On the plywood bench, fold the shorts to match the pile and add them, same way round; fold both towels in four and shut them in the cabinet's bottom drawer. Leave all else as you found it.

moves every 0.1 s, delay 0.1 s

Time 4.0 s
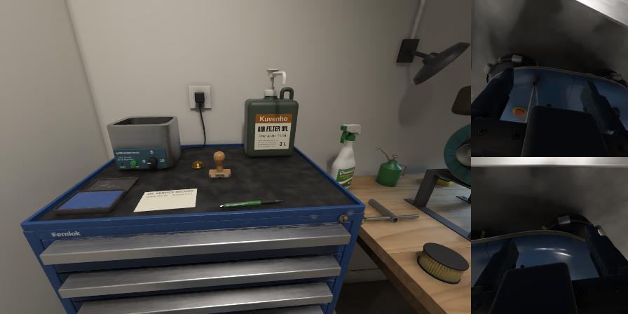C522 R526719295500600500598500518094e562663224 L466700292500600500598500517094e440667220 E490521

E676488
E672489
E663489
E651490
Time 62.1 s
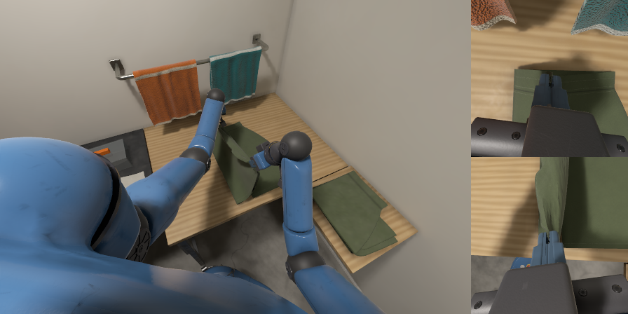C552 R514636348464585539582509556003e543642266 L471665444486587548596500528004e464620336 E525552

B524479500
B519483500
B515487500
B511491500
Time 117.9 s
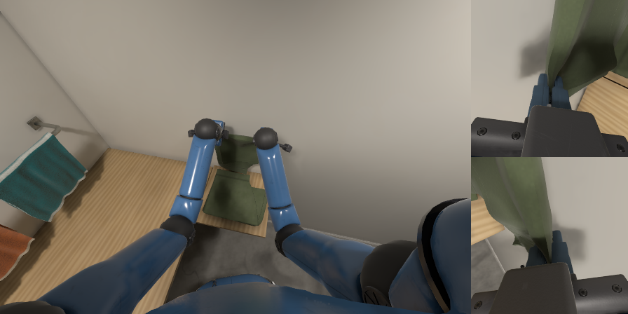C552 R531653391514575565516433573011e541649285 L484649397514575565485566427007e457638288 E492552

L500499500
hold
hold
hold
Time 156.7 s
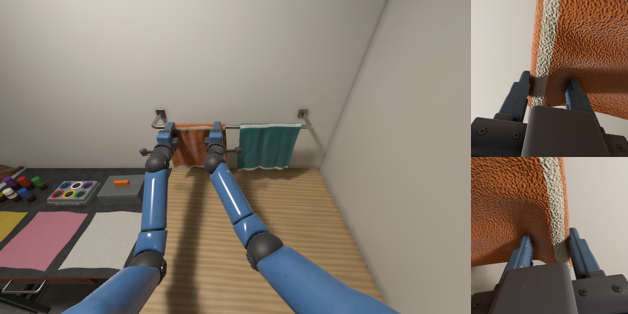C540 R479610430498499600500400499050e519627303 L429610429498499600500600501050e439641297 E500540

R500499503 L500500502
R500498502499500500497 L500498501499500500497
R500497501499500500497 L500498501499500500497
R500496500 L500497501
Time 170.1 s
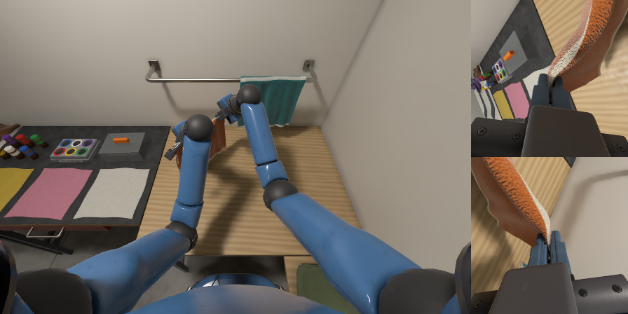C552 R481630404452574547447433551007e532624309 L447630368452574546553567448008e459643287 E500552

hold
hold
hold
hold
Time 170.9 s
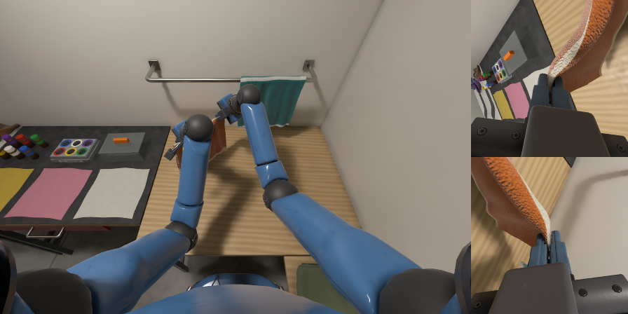C552 R481630404452574547447433551007e532624309 L447630368452574546553567448008e459643287 E500552

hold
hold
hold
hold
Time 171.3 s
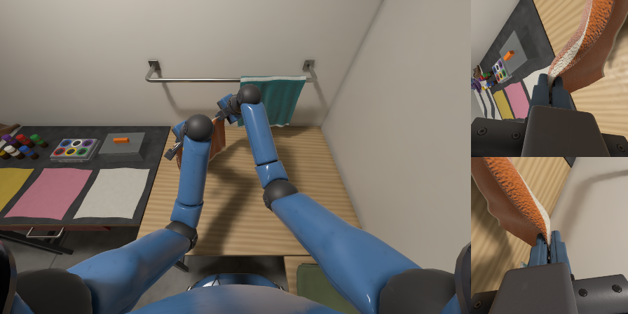C552 R481630404452574547447433551007e532624309 L447630368452574546553567448008e459643287 E500552

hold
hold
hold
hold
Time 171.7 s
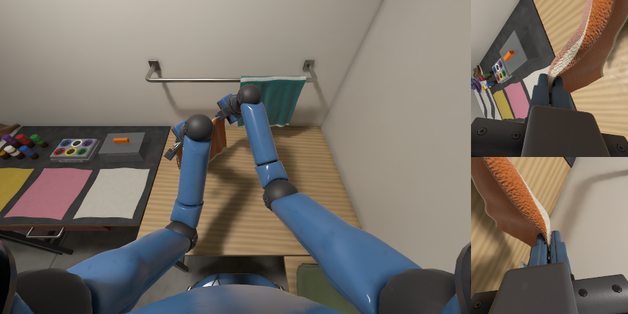C552 R481630404452574547447433551007e532624309 L447630368452574546553567448008e459643287 E500552

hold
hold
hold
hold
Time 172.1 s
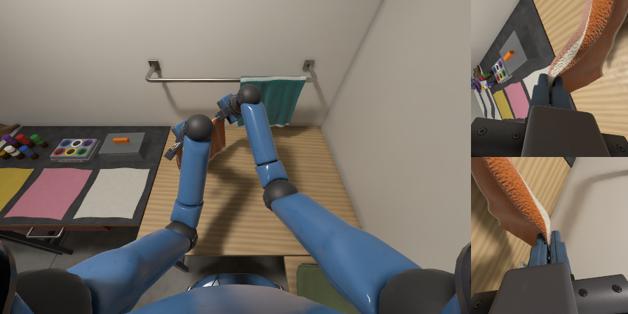C552 R481630404452574547447433551007e532624309 L447630368452574546553567448008e459643287 E500552

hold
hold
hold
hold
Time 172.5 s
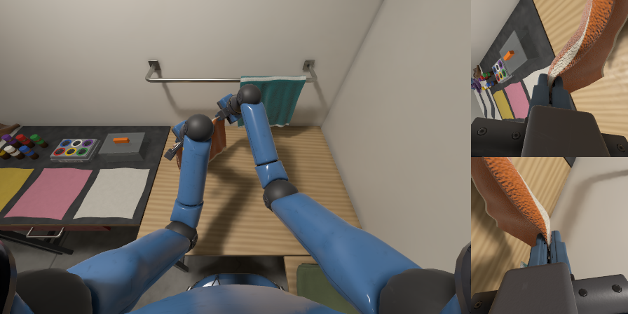C552 R481630404452574547447433551007e532624309 L447630368452574546553567448008e459643287 E500552

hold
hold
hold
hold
R500504499 L500504499
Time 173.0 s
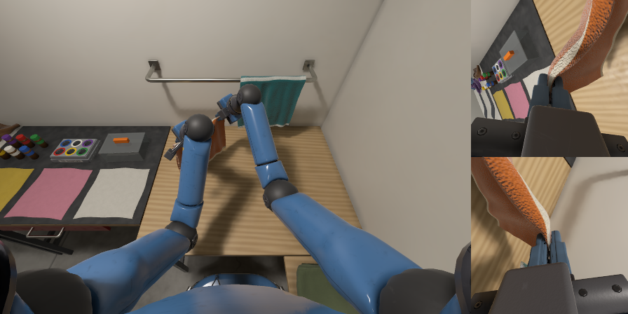C552 R481630404452574547447433551007e532624309 L447630368452574546553567448008e459643287 E500552

R500509499 L500509499
R500514500 L501514500
R501517500 L501517499
R502519498 L501519498
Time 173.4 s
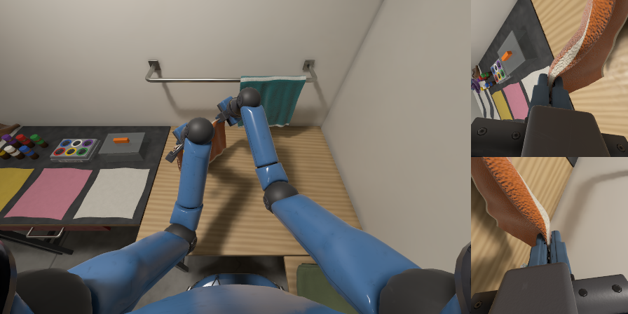C552 R481634404452574547447433551007e532625308 L447634368452574546554567448008e458645285 E500552

R502518498 L502518498
R503516497 L503515497501500500500
R505512495 L505512495
R510508490501500501500 L510509490501500501500
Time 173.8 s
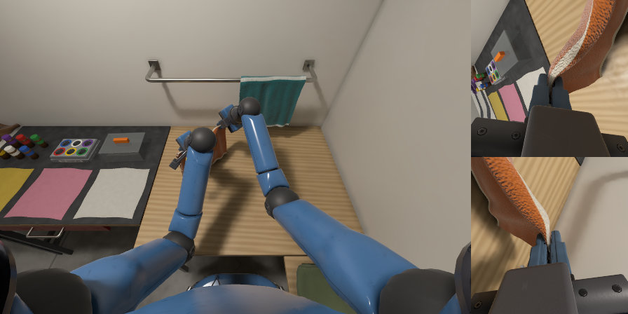C552 R482642404452574547447433551007e533628305 L448642367452574547553567449008e457647280 E500552

R514507486 L514507486501500502500
R515507485501500501500 L515507485
R514508486501499501500 L514508486501500501500
R513510487501499501500 L513510487
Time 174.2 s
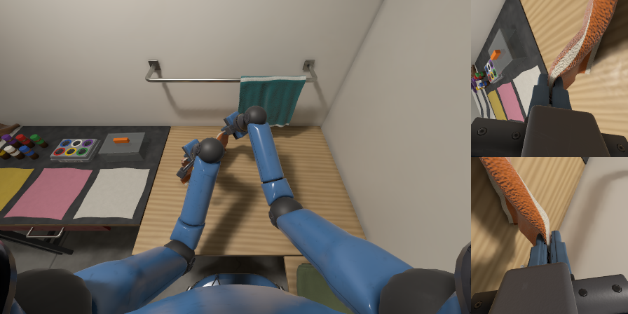C552 R488646398451573548448431551007e537635299 L453646362450573548552569450008e457650274 E500552

R512511489501500501500 L512511488501500501500
R512512489501500501500 L511512489
R511512488501500501500 L511512489501500501500
R511513488501500501500 L512513488501500501500
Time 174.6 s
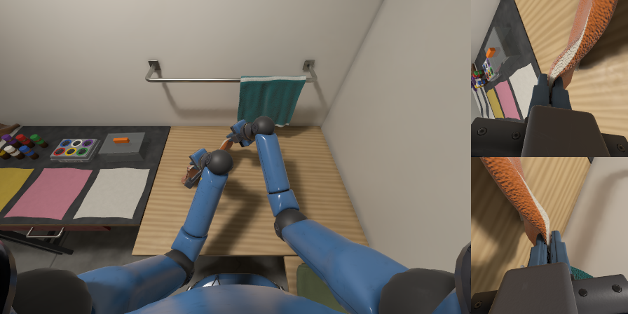C552 R493651393449571549449429549007e541640293 L459651357449571549551571451008e458652268 E500552

R512513489501500501500 L512513488501500501500
R512513490501500501500 L511513489501500501500
R511513490501500501500 L511514490501500501500
R510514489501500501500 L511514490501500501500
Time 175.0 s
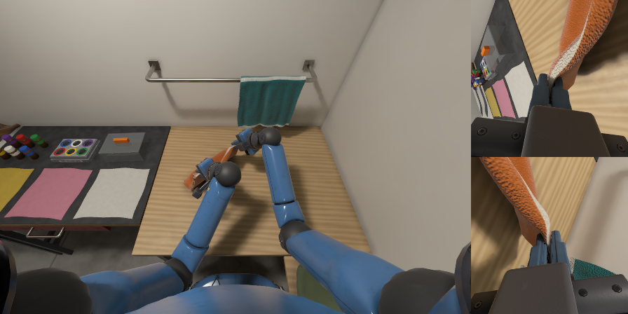C552 R498657388448569550450428548007e544645286 L464657352448569550550572452008e457653262 E500552

R510513489502500501500 L510513489501500501500
R511514489 L510514489
R511514490501500501500 L511514490501500501500
R510514490 L511514490
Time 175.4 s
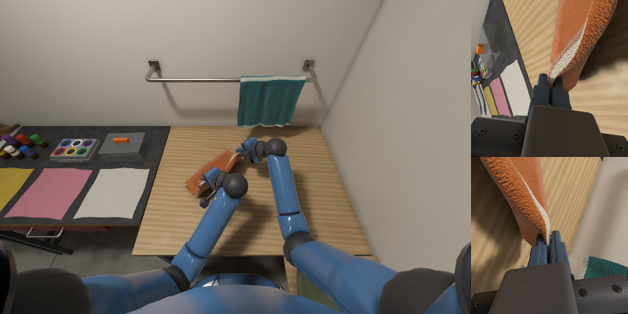C552 R503663383447568551451426547007e547649278 L468663347447568551549574453008e456654258 E500552

R510515490501500501500 L510514490501500501500
R510515491 L509514491
R510515490501500501500 L510515490501500500500
R510514490 L510515490501500501500
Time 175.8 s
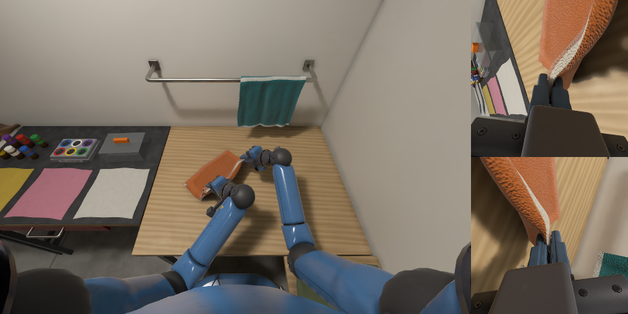C552 R508670379446566552452425546007e549651272 L473670343446566552547575454008e455655255 E500552

R509515490501500501500 L510515490501500501500
R509515491 L510515491501500501500
R510515491501500501500 L509515491
R510515491 L509515491501500500500
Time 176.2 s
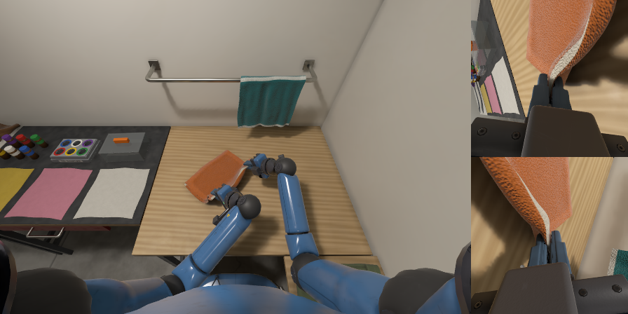C552 R512677375446565553453424545007e551653265 L478677339445564553546577455008e454655253 E500552

R510515491501500501500 L510515490501500501500
R509515490501499501500 L510515490
R509515490501500501500 L510515491
R509514492501500501500 L508514492501500500500
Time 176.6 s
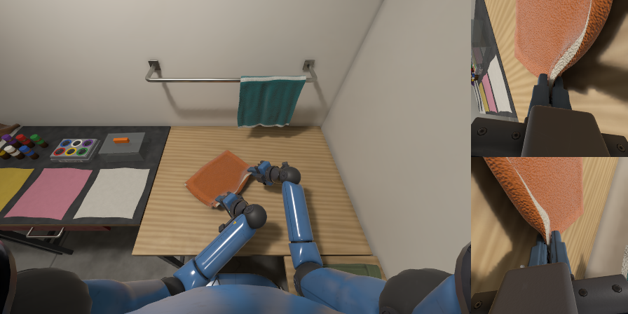C552 R517683370444563554454422544007e552654259 L482683334444563554545578456008e454655251 E500552

R508513493501500501500 L507513493501500501500
R505510494 L505510494
R503506496 L504506496
R502503498
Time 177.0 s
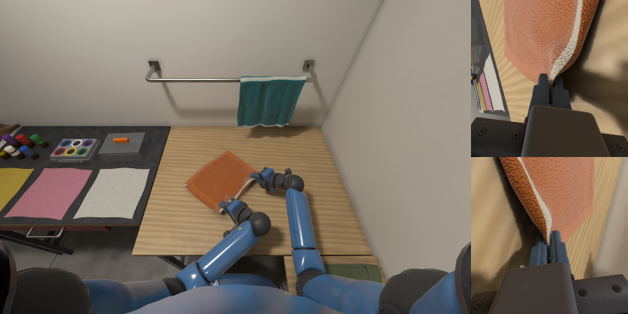C552 R520689367443562555456421543007e553655255 L485689331443562554544579457008e455655251 E500552

hold
hold
hold
R500498500500500500517 L500498499501500500516
R500496500 L501497499
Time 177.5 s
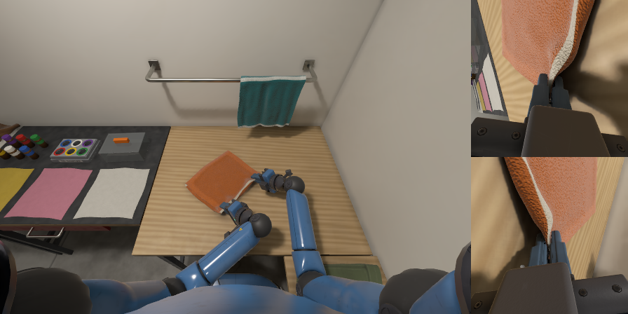C552 R520690367444562555456421543007e553655255 L486690331443562554545578457008e455655251 E500552

R500496499 L501497499
R501497499 L501497500
R501497499 L501497500
R501497499 L501497499
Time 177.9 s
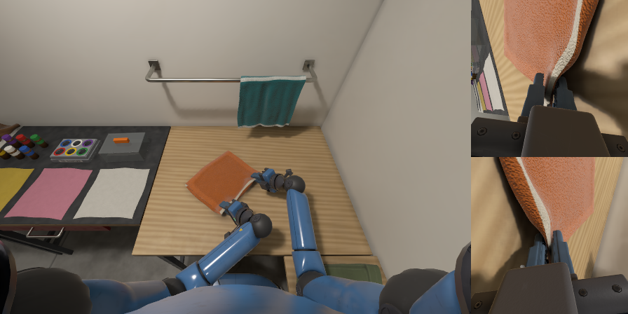C552 R521689367444562555456421543019e553655255 L486689331443562555545579458023e455655251 E500552

R503497497499500499500 L503497496499500499500
R506497494498500498500 L506497493497500498500
R510497491497500497500 L510496490496500497500
R513495488496500495500 L513495488496500495500
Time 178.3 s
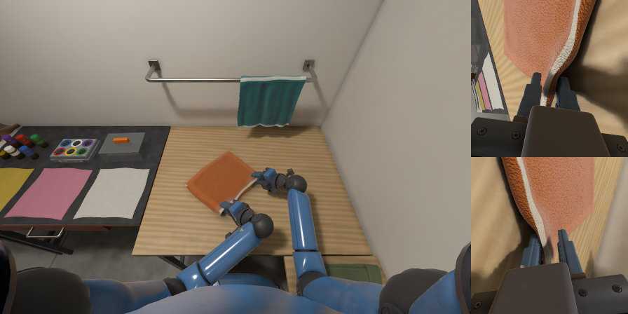C552 R522688365444564554455423544024e553655254 L487687329444563554546577456024e455655251 E500552

R512493489495500494500 L512494489495501494500
R508492491494501494505 L509492492494502494506
R505491494494504495500 L504491497494504495500
R502490496494507495510 L500490501494506495511
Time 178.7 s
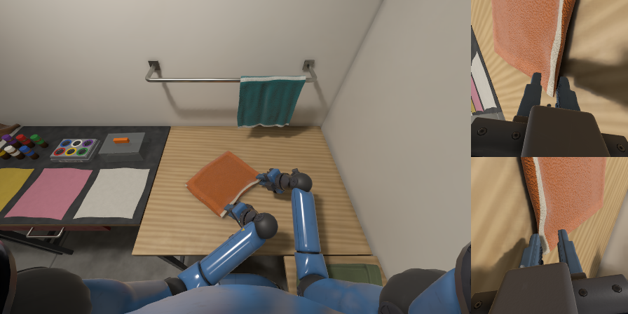C552 R527685361450572549449430550024e553655253 L492685324451572549551570450024e456655251 E500552

R501488497494508495500 L497488502494507496500
R500486497494508496515 L495487504494508496505
R500485498494508496500 L493486507494508495500
R500485498494507495504 L490485509495507496504
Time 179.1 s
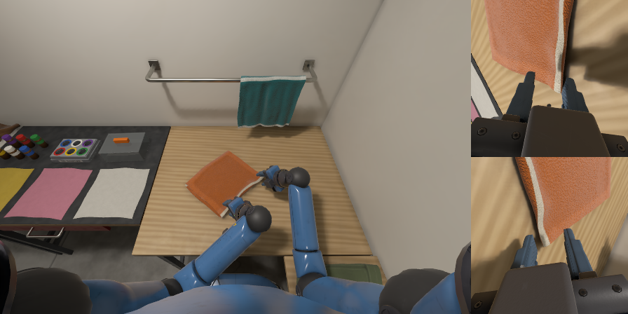C552 R528679359461579547451439562039e552655254 L492680325461579547549561438040e454655250 E500552

R499486498495506496500 L488485511495507496500
R497486499495506497500 L487486512495506496500
R498489499496505497500 L488489511497504498500
R498493500498503498500 L491492508498503499500
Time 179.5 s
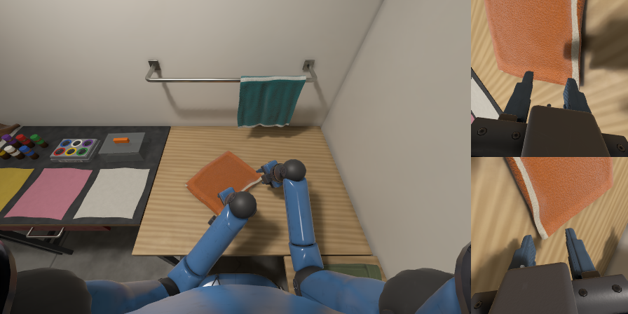C552 R527673358471585544454448572043e551655259 L487673330472586543546552428044e453655251 E500552

R499496500 L495496504
hold
hold
hold
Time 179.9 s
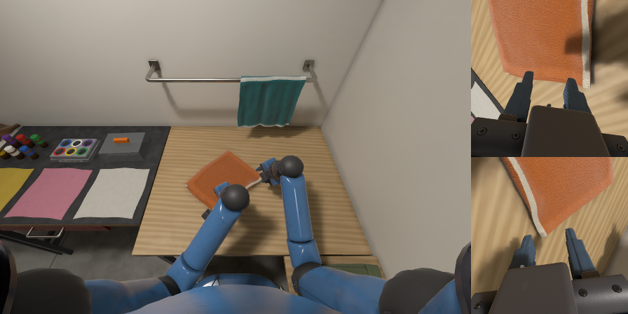C552 R527671358474586543455450574043e551654261 L484671332474587543545550426044e453655252 E500552

R499500499499502500503 L497500503500502499503
R498501498498505499505 L494500507499505499505
R497500497497508499500 L490500511497508500500
R496500496496511499504 L487500516496511499508
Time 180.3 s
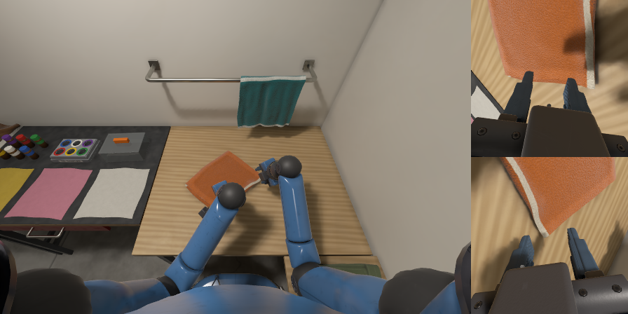C552 R526671357477587543459452577048e550654261 L482671334477587543541549423048e452655252 E500552

R494501495495513499500 L484500519495513499500
R493501494495514499503 L483500519495514499504
R493501494495515499500 L485501520495515499500
R493500495495515499503 L486501520495515499503
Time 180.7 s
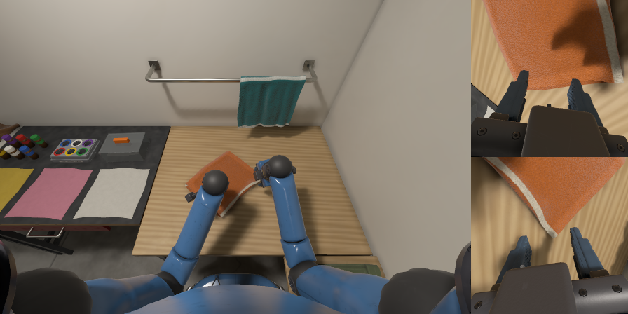C552 R524672355487591540475458587056e548654262 L475672343487591539525542412056e451655255 E500552

R492501495495514499500 L487500519495514499500
R492501495495514499504 L489500519495514499503
R492501495495515499500 L491501519496515499500
R491501495494515499503 L493501519496515499504
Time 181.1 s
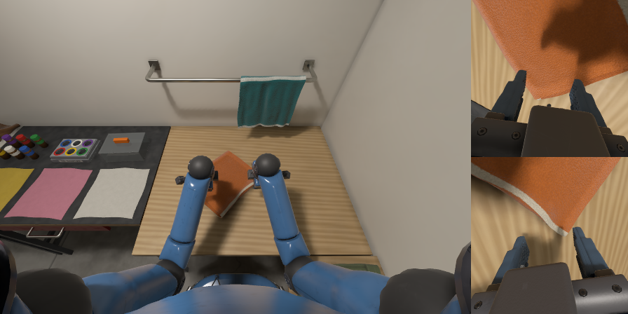C552 R520672353497594535496465594063e546653265 L470672352497594534504534406062e451654263 E500552

R490501496494514500500 L496501518495515500500
R490501497495514500500 L498501518495514500500
R490503497495515501500 L499502518495514501500
R489503497495515502505 L500503517495515502504
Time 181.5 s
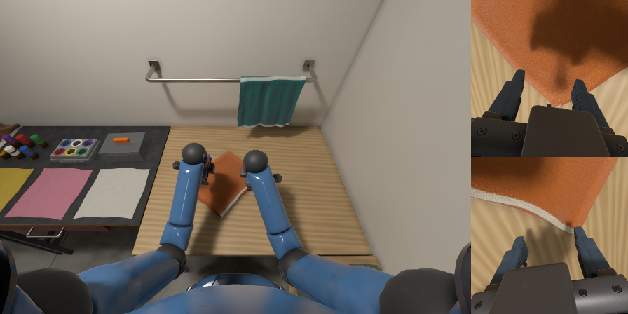C552 R516673351504596527517473595066e542652269 L468673360504596526483527405066e451651272 E500552

R488505497495514502500 L500505517495515502500
R488506497495514502500 L500506517496514502503
R487507497495515502500 L500507517496514502500
R486508497496515503505 L501508516496515502500
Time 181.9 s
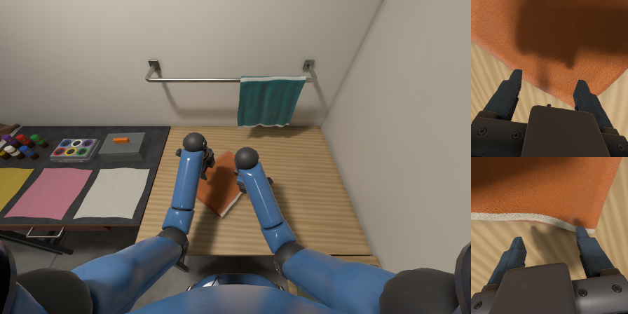C552 R511675350507598518540481590071e539650273 L468675368506598518460519410073e452647282 E500552

R486510497496515503500 L501509516496515502500
R486510498495514502500 L501510516496514502504
R486510498495513502500 L501509515496513502500
R488509498496512502500 L501508513496512502500
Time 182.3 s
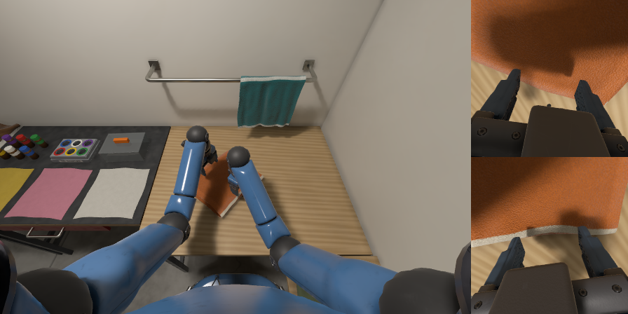C552 R504680349506599509560489580076e536648276 L469680375506599509441511420077e453642292 E500552

R491506499498509502500 L501506510498509502500
R494504499499506502503 L500504506499506501500
R497502499 L500502502
hold
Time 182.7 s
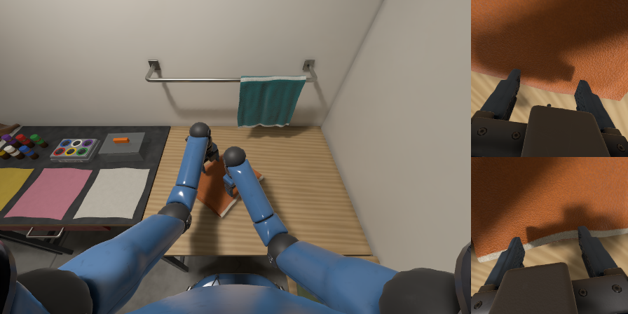C552 R501683348505600505569493572076e534647278 L469683379505600505431507428077e454637298 E500552

hold
hold
hold
hold
R500502499499500500500 L501501500
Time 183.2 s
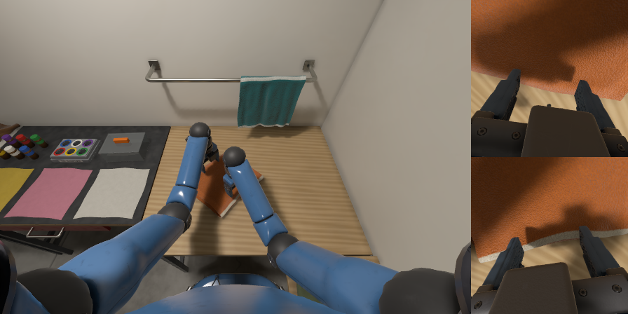C552 R501683348505600505569493572079e534647278 L469683379505600505431507428077e454637298 E500552

R500504500 L501504500499500501500
R501506501 L501506500
R501508500499500501500 L501508501499500501500
R501510500498500502500 L500510500499500501500
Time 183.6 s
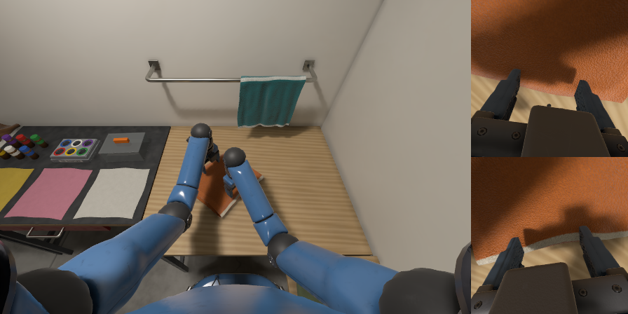C552 R501685349504600504569494572079e534647278 L469685379504600504431506428077e454637298 E500552

R501511501 L501510500499500502500
R502511501499500501500 L501511500498500502500
R501510500499500502500 L501511501
R501510500499500502500 L501510501499500501500
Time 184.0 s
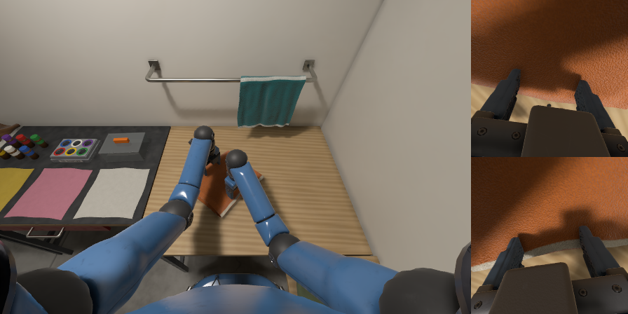C552 R501690349502600502569497572079e535647278 L470690379502600501431502428077e455636300 E500552

R501509500499500501500 L501509501499500501500
R501506501499500501500 L501506500499500501500
R500504501 L500504500
R500503500500500500497
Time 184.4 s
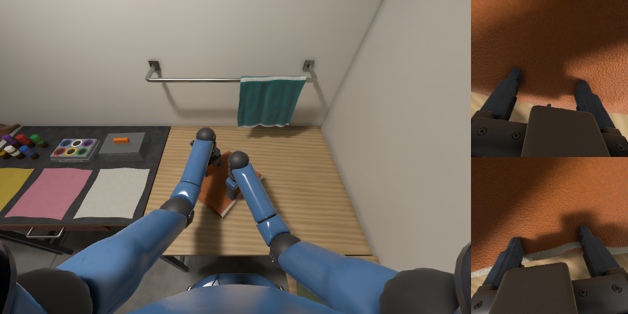C552 R502693349500600500569500572079e536647278 L470693380500600500431500428077e455635301 E500552

R500502500500500500496
R500502500499500500509
hold
hold
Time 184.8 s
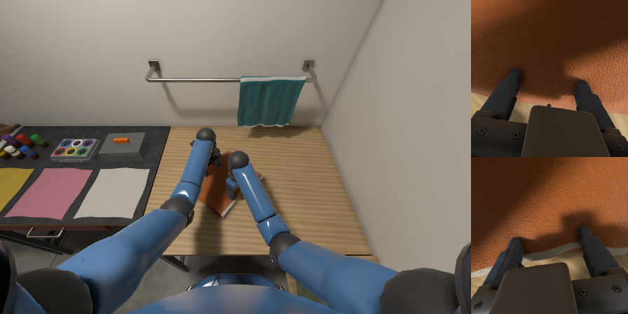C552 R501693350500600500569500572079e536647279 L470693380500600500431500428077e455635301 E500552

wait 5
R500502500500500500492 L500503500500500500494
hold
hold
hold
hold
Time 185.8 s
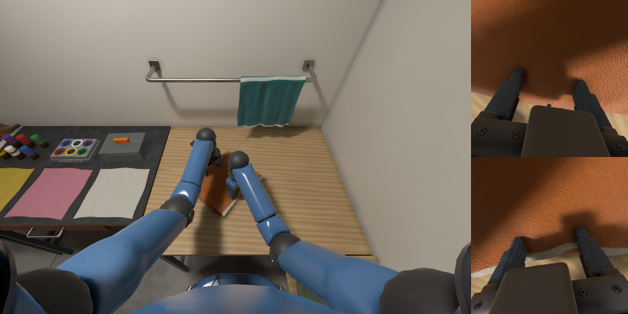C552 R501693350500600500569500572070e536647279 L470693380500600500431500428071e455635302 E500552

hold
R500502500500500500495 L500503500500500500493
hold
hold
hold
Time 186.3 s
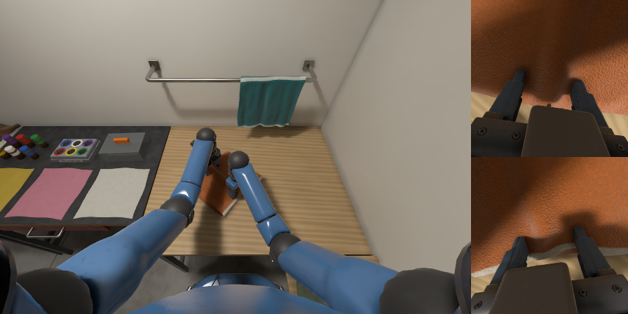C552 R501693350500600500569500572066e536647279 L470693380500600501431500428064e456635301 E500552

R501502500500500500493 L500503499499500500494
hold
hold
hold
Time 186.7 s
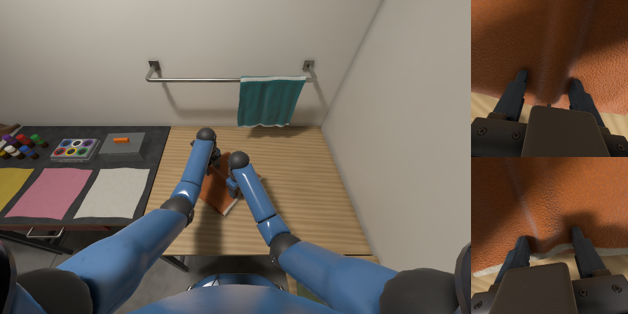C552 R502693350500600500569500572059e536647278 L470693380500600500431500428059e456634302 E500552

R500502500499501499493 L500503499500500500494
hold
R500502500500500500500
hold
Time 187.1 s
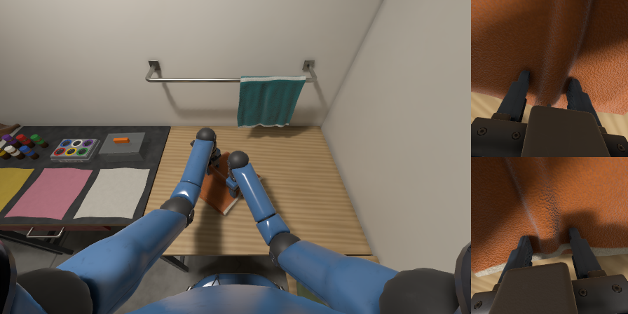C552 R501693350500600500570500572052e536647279 L470693380500600500431500428053e456635301 E500552

R500502500500500500494 L500503499500500500493
hold
hold
hold
R500503500500500500494 L500503499499500500494
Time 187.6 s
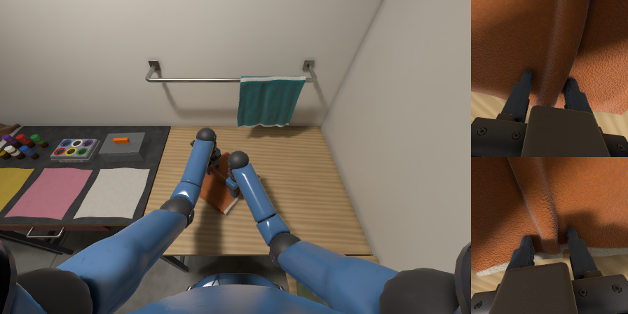C552 R501693350500600500569500572047e536647279 L470693380500600501431500428046e456635301 E500552

hold
hold
hold
R501502499499500500493 L500503500500500500493
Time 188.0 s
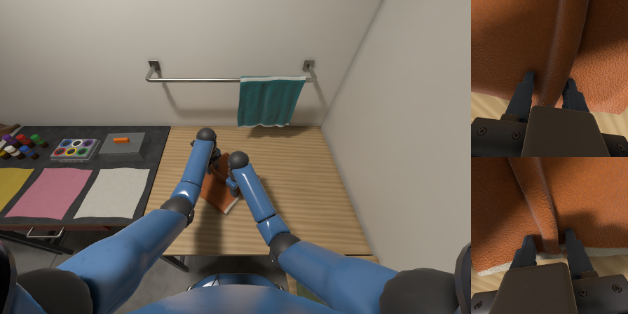C552 R501693350500600500569500572041e536647279 L470693380500600500431500428041e456635302 E500552

hold
R500503500
hold
R500502500500500500493 L499503499499500500494
hold
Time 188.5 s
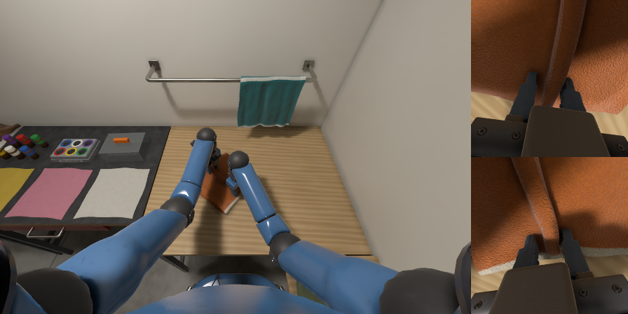C552 R501693350500600500569500572035e536647279 L470693380500600501431500428034e456635302 E500552

R501503499
hold
R500503499500500500493 L500503499500500500493
hold
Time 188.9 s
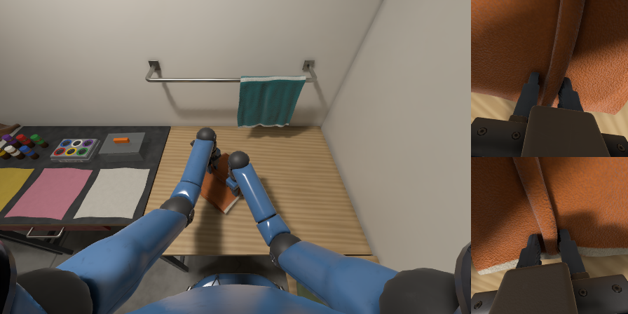C552 R501693350500600500569500572024e536647279 L470693380500600500431500428024e456634302 E500552

hold
hold
R501503500499500499493 L500504499499500500492
hold
R500503499 L499504499500500500491
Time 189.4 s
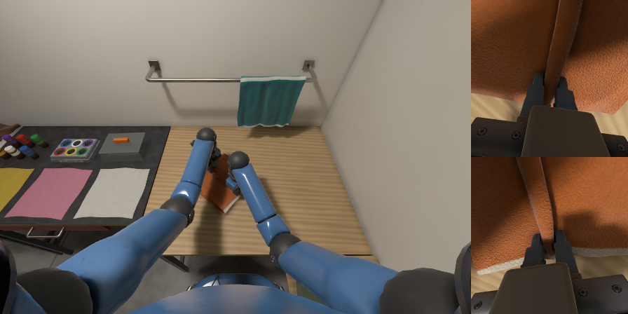C552 R501693350500600501569500572018e536647279 L470693380500600500431500428018e456634302 E500552

L499504499500500500497
R500503499500500500491 L499504499499500500492
R500503499499500500491 L499504499499500500492
R501503500499500500493 L499504499500500500491
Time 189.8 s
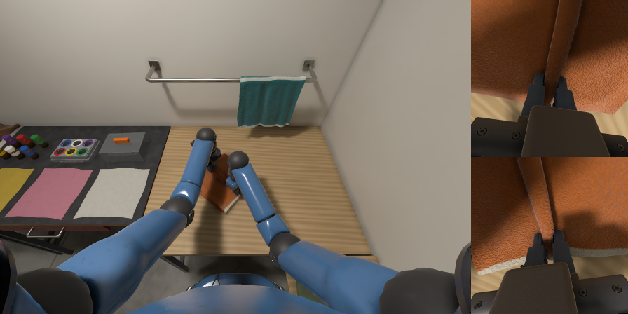C552 R501693350500600501569499572013e536647279 L470693380500600500431500428017e455635302 E500552

R501503500500500500493 L499504499500500500491
R501503499500500500493 L499504499499500500491
hold
R501503500499501500495
